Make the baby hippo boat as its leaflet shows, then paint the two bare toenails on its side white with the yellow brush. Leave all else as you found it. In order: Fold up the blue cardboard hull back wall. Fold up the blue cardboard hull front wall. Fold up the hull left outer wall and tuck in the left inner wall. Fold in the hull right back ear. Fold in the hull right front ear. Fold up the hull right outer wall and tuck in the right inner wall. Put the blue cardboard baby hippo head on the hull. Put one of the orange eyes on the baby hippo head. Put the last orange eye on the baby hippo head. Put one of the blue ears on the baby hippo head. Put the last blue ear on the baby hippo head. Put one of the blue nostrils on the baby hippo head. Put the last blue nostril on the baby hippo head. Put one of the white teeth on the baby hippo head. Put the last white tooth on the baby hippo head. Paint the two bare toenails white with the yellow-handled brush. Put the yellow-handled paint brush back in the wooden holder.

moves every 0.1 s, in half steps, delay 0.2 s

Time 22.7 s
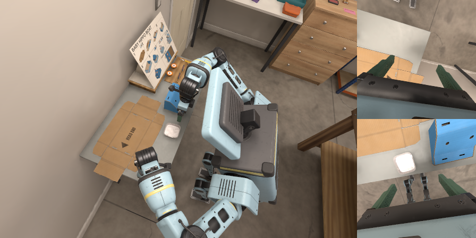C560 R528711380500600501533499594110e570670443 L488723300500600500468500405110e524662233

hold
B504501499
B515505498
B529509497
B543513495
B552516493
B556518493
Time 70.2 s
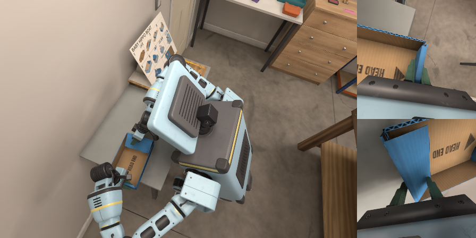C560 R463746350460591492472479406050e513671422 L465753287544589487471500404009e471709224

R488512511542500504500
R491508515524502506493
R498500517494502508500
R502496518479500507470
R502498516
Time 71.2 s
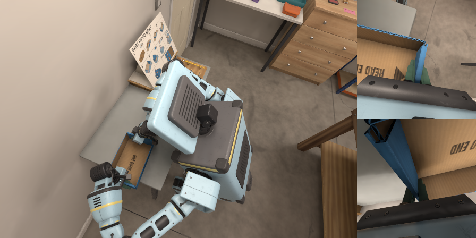C560 R461748355453587515471501404009e512667412 L465753288545588488471501404009e471709224

R498498500
R498498500498500500509 L502506493494500493509
hold
R498506500 L502508493
R498516500 L502512493
R498526500 L502516493496500493500
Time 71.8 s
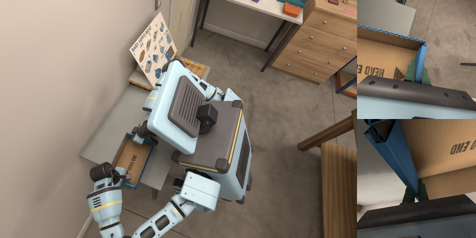C560 R461748355453587516470501404010e512667412 L465753287545588487471501404009e471709224

R498532500 L502518493
R498538500 L500518494
R498538500 L503522495
R498534500 L503524495
R496530501
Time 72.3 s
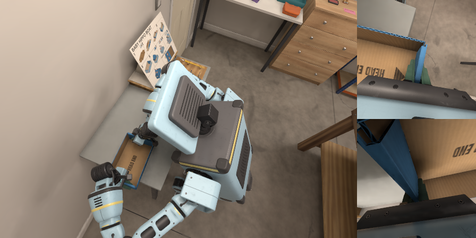C560 R461752355452587515470501404010e510669411 L465753287543589487471500404009e471709224

hold
hold
R494514501502498508520 L503518495497500486490
R494502501 L503514495
R494488501 L503510495
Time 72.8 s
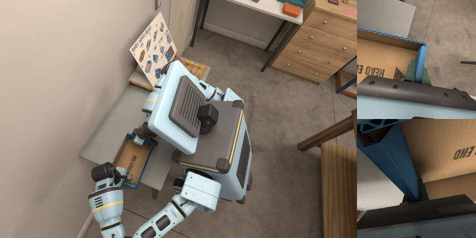C560 R462753355455588514470500405010e510670412 L465754287542590487471500404009e471709224

R494474501 L503506495
R496450501 L505502495495498487500
R498430499 L506500499
R500420498e517480520 L515500519e485496520
R500418500e515490525 L523502542e475496533
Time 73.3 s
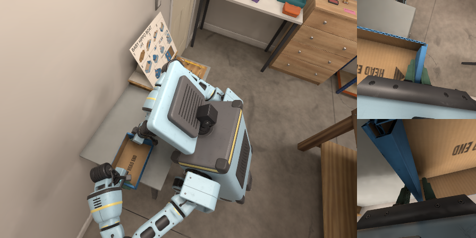C560 R461747356453587515471501404030e512667413 L464753287545589488471502404009e471709224

R502412508498500499500e510502531 L526504555
R509410518498500492500e517494535 L525504558
R527442551494500477500e527498557 L527506557
R545476581488502462500e533512582 L528506553499502494521
R554496600484502454500e536528594 L519506534
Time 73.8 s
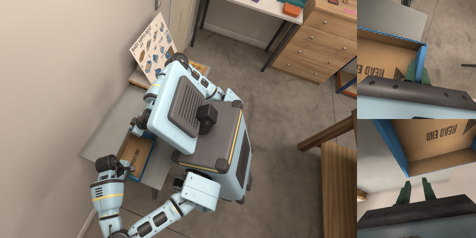C560 R462724357454588514471500404030e516664420 L469753298545588486472499404009e466708231

R555502606484502452500e539534589 L510504514
R557502603485502450500e541536580
R557502603485502450500e540534568 L504500499
R557502603485502450500 L502464500
R559502603483502451500 L501426498
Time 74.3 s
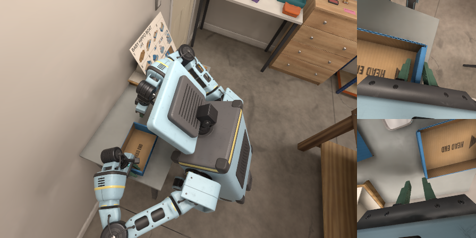C560 R476721382492600502469500405030e526670443 L472753305545588486471500404030e463708237

R559502603483502451500 L493408489500500502500e504452493
R558504599486502454500e536522538 L486416479502500508500e512442483
R551522570489502466500e534512529 L468436456507500521500e527456458
R542538537495502479500e526516522 L453454436511500534500e539476434
R526530512500500490500e514512513 L444460425512500540500e548486430
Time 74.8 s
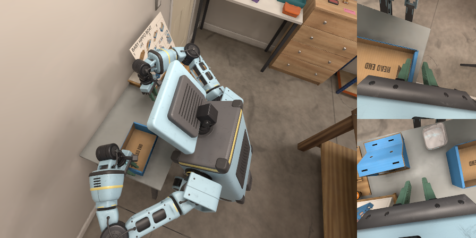C560 R492721409535593487467499406030e537679457 L471735303544589487471500404030e464699236

L442462426512500540500e553494431
R500502502500500498500 L442462426512500540500e556500434
L446464431510500539500e554500443
L466476457506500523500e533502467
hold
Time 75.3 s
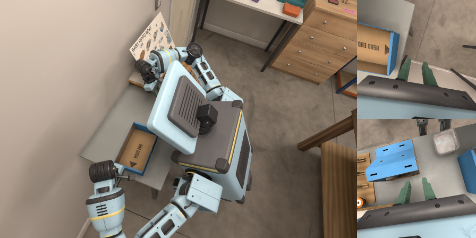C560 R498726414544588484467500406030e541681460 L455723282507600499471501404030e480696215

hold
hold
L500500500500500502500
hold
R510514489 L500500500500500500500
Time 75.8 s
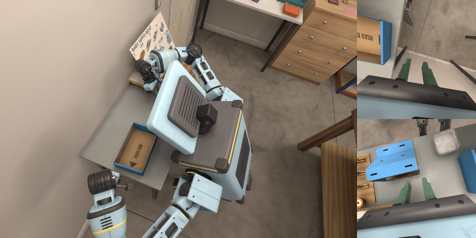C560 R498726414545588484467500406030e541681460 L452721279500600500471500404030e481696214

R527540475500498500500
R536556470
R532558480
R526554489
R525550492
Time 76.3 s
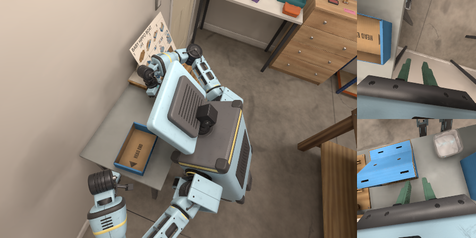C560 R502733410545588485468500405030e541684462 L452721279500600500471500404030e481696214

R519536493
R510516498
R502504500
hold
R498500500500500500470
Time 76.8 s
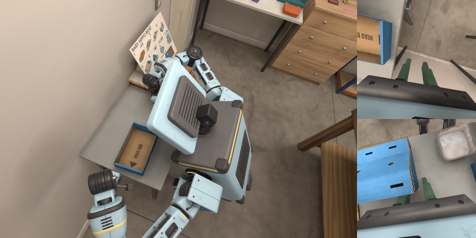C560 R508744408545588485467500405030e543689464 L452721279500600500471500404030e481696214

hold
hold
hold
hold
hold
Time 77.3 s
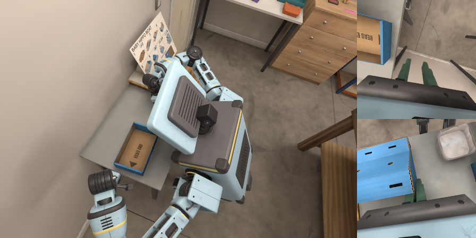C560 R508744408545588485467500405003e543689464 L452721279500600500471500404030e481696214

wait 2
R500458500e505476497
R502416500e511456493
R500398500
R497404495
R478428477500514498500
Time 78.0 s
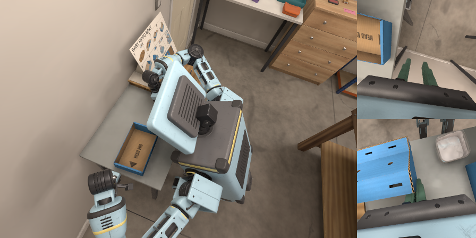C560 R508735408544588484467500406003e544684463 L452721279500600500471500404030e481696214

R456458455500530498500
R439482439500542498500
R428494427500548500500
R425500424500552500500e457482459
R425500422500554500500
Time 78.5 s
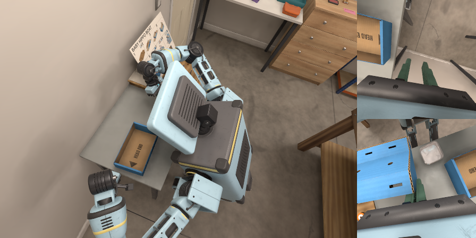C560 R499719400541588476450500414003e539676457 L452721279500600500471500404030e481696214

R427500421500554500500
R426500420500556500500
R428500419500556500500
R430500419498556500500
R432500418498558500500
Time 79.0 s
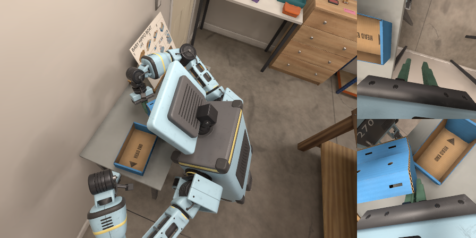C560 R479719379525588460414501448003e528672446 L452721279500600500471500404030e481696214

R432500416500558500500e475472440
R433500416500558500500e475468434
R438502417500556500500e479470431
R446512423498550500500
R457520435498542500500
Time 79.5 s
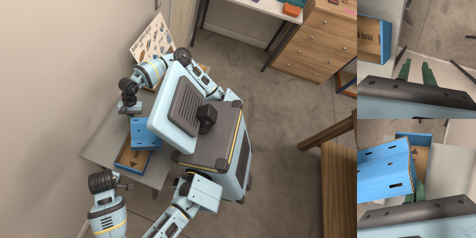C560 R461719356501588453400501499003e520666431 L452721279500600500471500404030e481696214

R474514463500526500500
R491506490
hold
R500500502
R500502500
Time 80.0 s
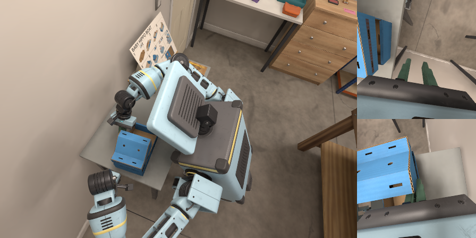C560 R451721343487588455404500529003e516663418 L452721278500600500471500404030e481696214

R501516506498500500500
R500530510498502500500
R497528503
R496522491
R497520486
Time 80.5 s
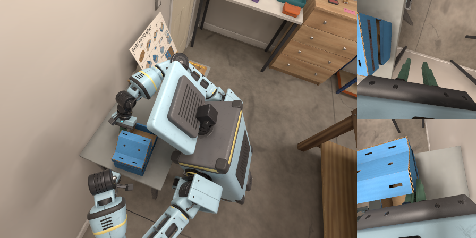C560 R451725344486588455405500530003e516664420 L452721278500600500471500404030e481696214

R500524492
R500526498
R500526500
R500522502
hold
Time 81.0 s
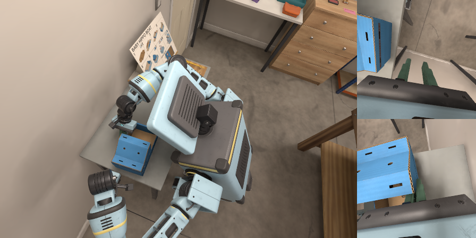C560 R451731342485587453405500530003e514667419 L452721279500600500471500404030e481696214

hold
R500500500500500500500
hold
R498500499
hold
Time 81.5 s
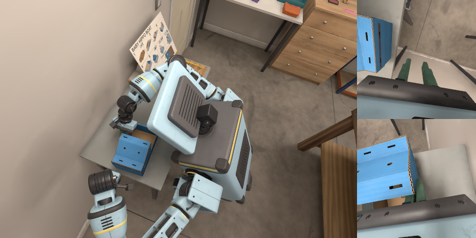C560 R451732343485586451405500530003e514668420 L452721279500600500471500404030e481696214

hold
hold
R500500500500500500522
hold
hold
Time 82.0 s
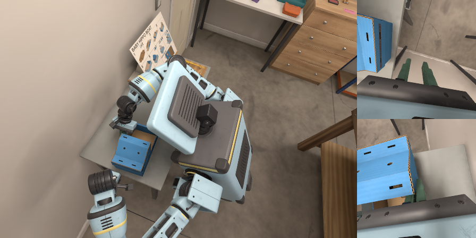C560 R450732342485586452405500530003e514668420 L452721279500600500471500404030e481696214

hold
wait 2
R503498505502500500500
R513496536505500497500
R523492566505500497500
R525484584
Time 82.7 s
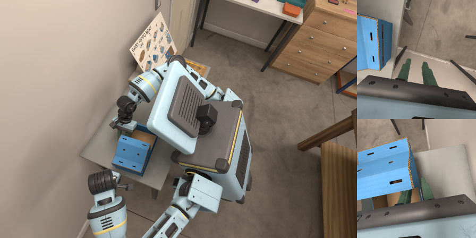C560 R450732343485587452405500530025e514667420 L452721279500600500471500404030e481696214

R524480579
R516488548
R506496515
hold
hold
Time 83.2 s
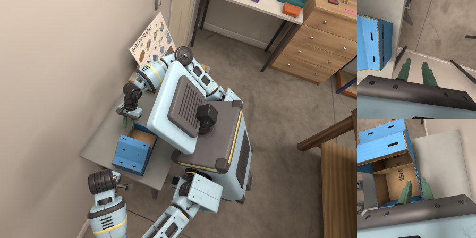C560 R456728361486588454405500530025e523665433 L452721279500600500471500404030e481696214

hold
B496495499
B490487499
B484479499
R505496505500500502500 B481474499
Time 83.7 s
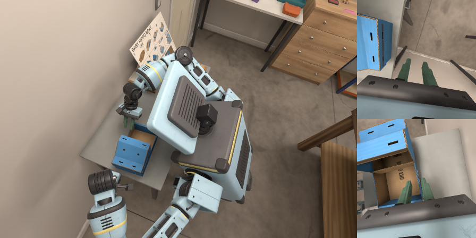C560 R457729361487588455405501530025e525665435 L453721279500600501471501404030e484696216

B481474498
B484479498
B491488499
R497502497
hold
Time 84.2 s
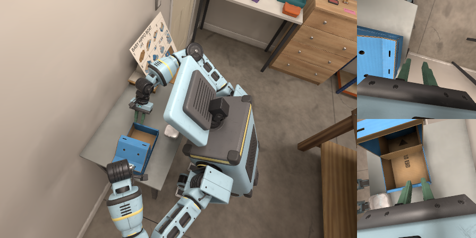C560 R470728370485588455405500530025e537665442 L466720288500600500471500404030e494696223

hold
hold
hold
hold
hold
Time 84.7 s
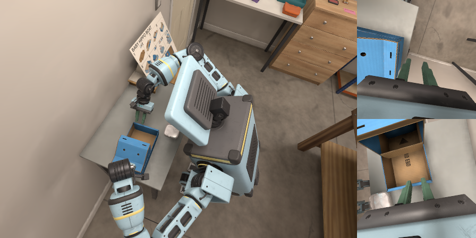C560 R471728370486588455405500530025e538665442 L466721288500600500471500404030e495696224

R509504529504466501538
R521506559509432502500
R523508575509420502500
R525508572508422500500 L500494502
R522506562507428502500 L501466502
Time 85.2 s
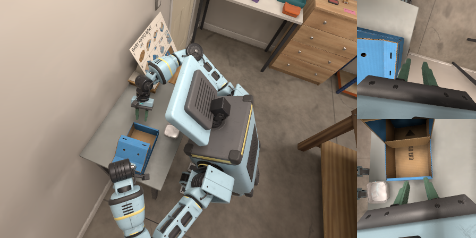C560 R473729376496590456400499506045e537670446 L466721288500600500471500404030e495696224

R521506557507434502500 L501436504e488470518
R519506559507436504500 L504430522e484454527
R522508562508430506500 L508450556e474452542
R524508568506422507500 L514474585e460460560
R523508573506420507500 L517490607e453464574
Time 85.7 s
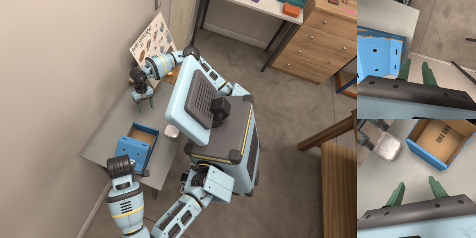C560 R479731393521592468418499443063e535677448 L467710291500600501471501404030e493690227

R523508573506420509500 L517498615e452466587
R525508572504420509500 L518500617e458466592
R525508572503418510500 L520502617
R525508572501418510500e534500537 L520500617
R525508572501420510500e539500539 L518500617
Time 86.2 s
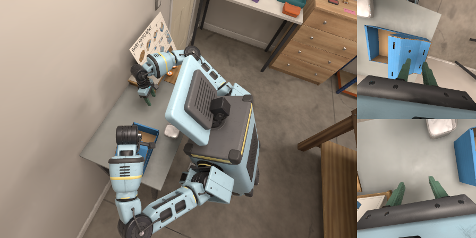C560 R486733412530595492477499403063e538679453 L471706318500600500471500404030e481680248

R525506572498420509500e544502542 L518500617
R524506570498420509500 L520500617
R524506570496420509500 L519502615
R525506572494420508500 L516512603500500500500e502490597
R525508572493420506500 L512534578e501504568
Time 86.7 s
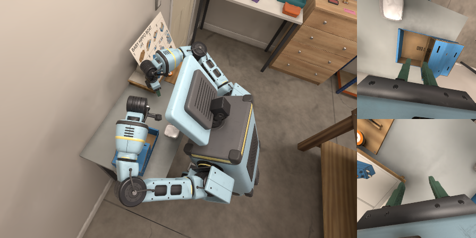C560 R493734432520597511551500414063e549680464 L476706350500600500471500404030e475673276

R522508571495418505500 L506558548e493524537
R522506569495418503500 L501584518502500499500e486538508
R524506570492420502500 L499596504e484542494
R524508570492420500500 L499598498
R525506572492418500500e562520523 L500592500
